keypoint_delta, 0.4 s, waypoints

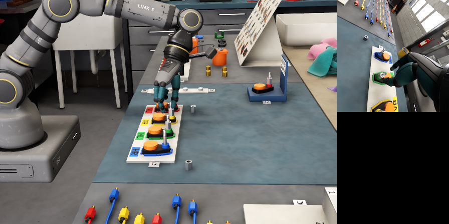R -15 384 1018, 0 100 0, -66 0 -75, 14, tips 13 20 105, 13 59 105, 5 36 62. Base. Camera 469, -1 37 93, 100 4 0

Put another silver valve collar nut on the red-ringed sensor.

R517495539473500509525500493t500500500i500500500m500500500 B500500500
